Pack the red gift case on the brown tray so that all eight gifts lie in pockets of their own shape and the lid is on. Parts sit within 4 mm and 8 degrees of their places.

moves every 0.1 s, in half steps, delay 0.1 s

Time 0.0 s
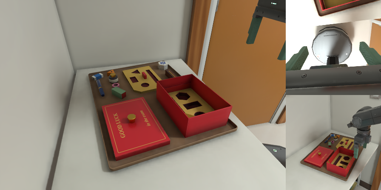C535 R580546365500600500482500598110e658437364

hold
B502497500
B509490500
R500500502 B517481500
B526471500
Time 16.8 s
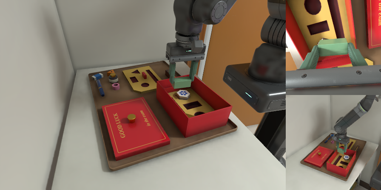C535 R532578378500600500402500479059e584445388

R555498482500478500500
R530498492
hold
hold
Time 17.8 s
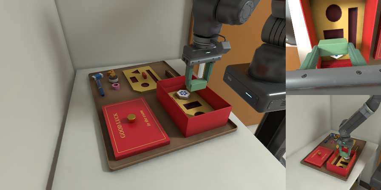C535 R541578375500600500406500467059e591442387

hold
R500522502
R500546502
R500568500500498500500
R502576500
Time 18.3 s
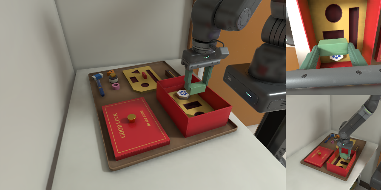C535 R541585375500600500406500467059e583446382

R502562502
R502540502
R502530502
R502528500498500500510
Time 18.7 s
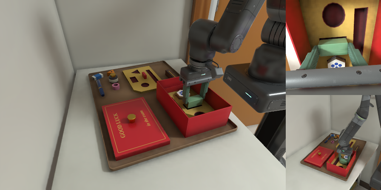C535 R541597375500600500406500466059e574453376

R500516500500500500507
R500504502500500500500
hold
hold
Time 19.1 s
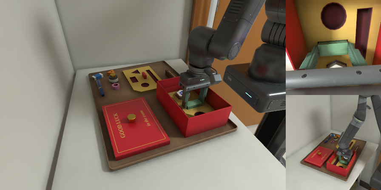C535 R541601375500600500406500466059e572454375

R502498500
hold
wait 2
R502478502
R500454502
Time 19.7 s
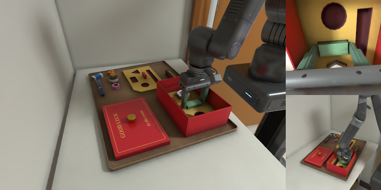C535 R541600375500600500406500466066e572454375

R502436504
R501426510
R494434536
R488452563500500500472
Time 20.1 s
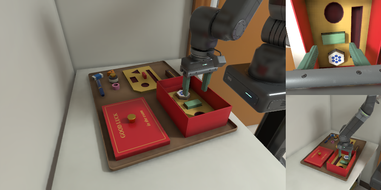C535 R541586377500600500406500466066e583447382

R486470583
R484484593
R483498597
R483508597
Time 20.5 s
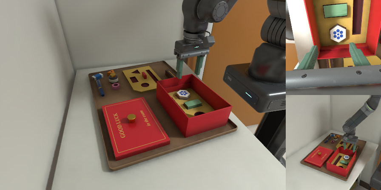C535 R537580398500600499406500466050e586443396

R482522595
R484534591502500500500
R484542587
R483546581
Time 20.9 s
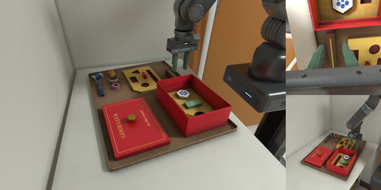C535 R534586415500600499406500466038e579445402

R488538563
R493528543
R498514522
hold
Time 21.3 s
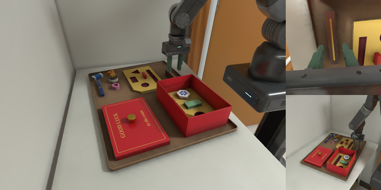C535 R531593428500600499406500466038e568451409

hold
hold
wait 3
R502498498
hold
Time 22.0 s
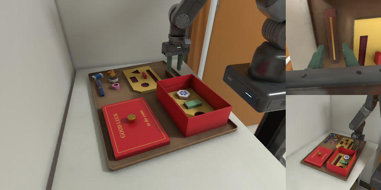C535 R531593428500600500406500466038e567451410

hold
hold
R504518500500502500500
R504536500
R502540500
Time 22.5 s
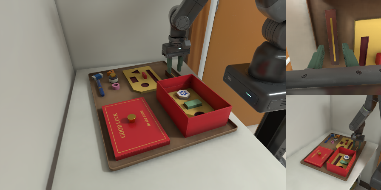C535 R532596428500600500406500467038e566452410

R500532500
R502518500
hold
hold
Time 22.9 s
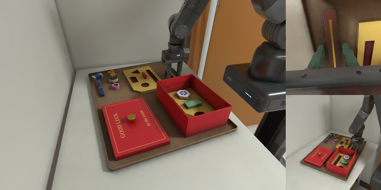C535 R532602428500600500406500467038e559457410

R502498500500500500475
hold
hold
hold
hold
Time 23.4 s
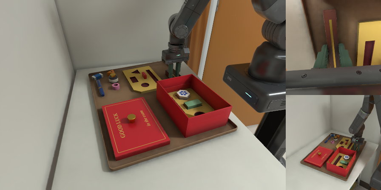C535 R532602428500600500406500467021e559457410

hold
hold
R502500500500500500490
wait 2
R502476500
R502448498
R502420494
R499404488
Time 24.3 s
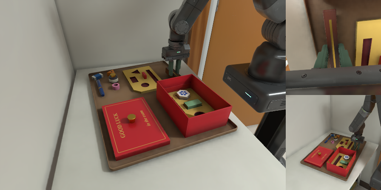C535 R532596428501600500406500467021e565453410

R498406474
R499422458
R496454434
R492482414
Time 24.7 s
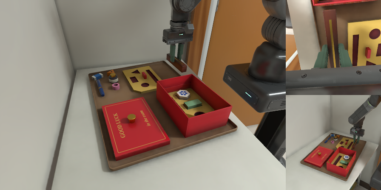C535 R531576421500600500406500467021e585443405

R491498400
R493502396
R493506394
R491506392
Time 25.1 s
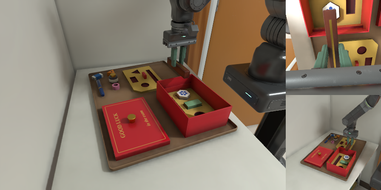C535 R529575402501600501406501467021e585443398

R491508392
R493510398
R494510418
R496508442
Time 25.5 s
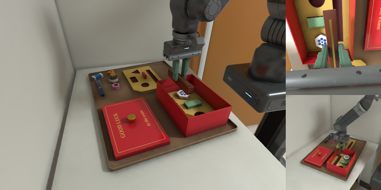C535 R527577376501600501406501467021e583446386

R498504472
R499500492
hold
hold
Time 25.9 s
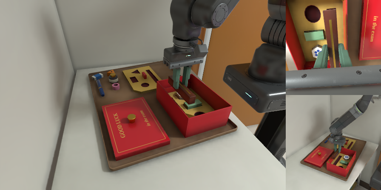C535 R526578371501600500406501467021e582447384

hold
hold
R502500504
hold
hold
R500498502
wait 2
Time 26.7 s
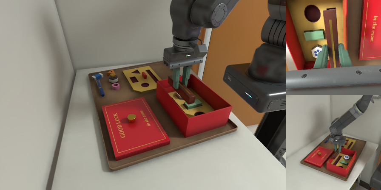C535 R526578371501600500406500467021e582447384

R502522500
R502548500
R502568500
R502574502500500502500
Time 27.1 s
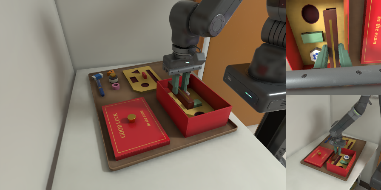C535 R526586371501600500406501467021e578449382

R500560502
R500540500
R502530500
R504528502500500500510
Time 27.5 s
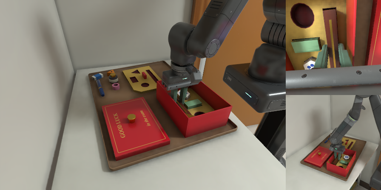C535 R526599371500600500406500467021e567457375

R502516502500500500507
hold
hold
hold
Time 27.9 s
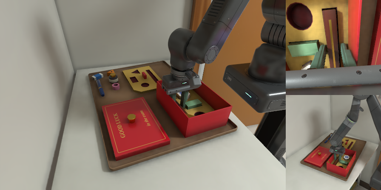C535 R526601371500600500406500467031e566458374

hold
hold
hold
R502476502
R502452502
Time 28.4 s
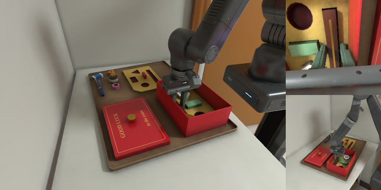C535 R526600371500600500406500467028e566458374

R502428502
R500418502500500500514
R489432513
R472456526
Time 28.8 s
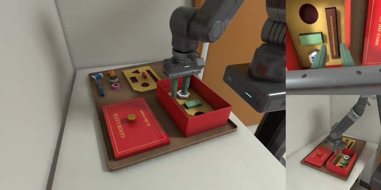C535 R525584372500600500406500467031e578449382

R451476543
R434492559
R424504567
R423508569
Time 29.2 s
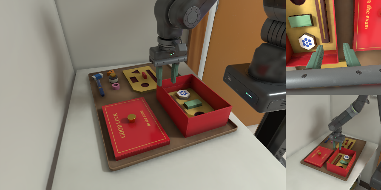C535 R514581382500600500406500467042e574450386

R425510569
R426514567
R426516567
R426516567
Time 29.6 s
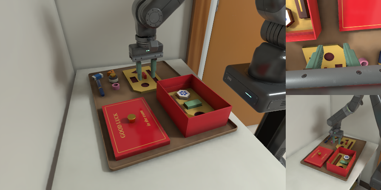C535 R495584399500600500406500467042e558458394

R426518567
R426518565
R426518565
R426518565
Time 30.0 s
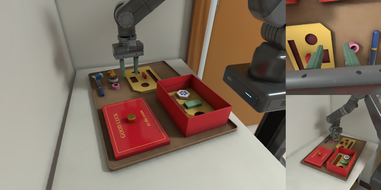C535 R480588411501600500406500467042e549465400

R426520565
R430518563
R445514552
R462510535
